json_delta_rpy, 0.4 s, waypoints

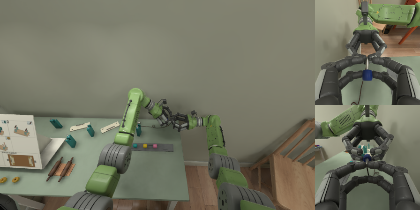R 611 -72 101, -1 100 -4, 100 1 0, 1, tips 18 -9 131, 18 8 131, -18 6 131, -18 -5 131. L 609 -60 124, -3 -74 -67, -100 4 0, 15, tips 18 16 131, 18 -16 131, -18 -17 131, -18 17 131. Base. Camera 120 2 667, 75 2 -66, 3 -100 0

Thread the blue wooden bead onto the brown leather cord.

{"right": {"position": {"x": -0.2, "y": -0.2, "z": 0.2}, "grip": 0.00, "thumb": {"thumb_x": 0.0, "thumb_y": 8.0, "thumb_z": -5.1}, "index": {"index_x": 0.0, "index_y": -13.9, "index_z": -9.0}, "middle": {"middle_x": 0.0, "middle_y": -14.0, "middle_z": -9.0}, "ring": {"ring_x": 0.0, "ring_y": 14.0, "ring_z": -9.0}}, "left": {"position": {"x": 0.3, "y": -19.9, "z": 1.2}, "rotation": {"roll": 0.0, "pitch": -0.1, "yaw": 0.0}, "thumb": {"thumb_x": 0.0, "thumb_y": -0.3, "thumb_z": -0.4}, "index": {"index_x": 0.0, "index_y": -0.4, "index_z": 0.2}, "middle": {"middle_x": 0.0, "middle_y": 9.0, "middle_z": -4.0}, "ring": {"ring_x": 0.0, "ring_y": -8.1, "ring_z": -3.2}}}
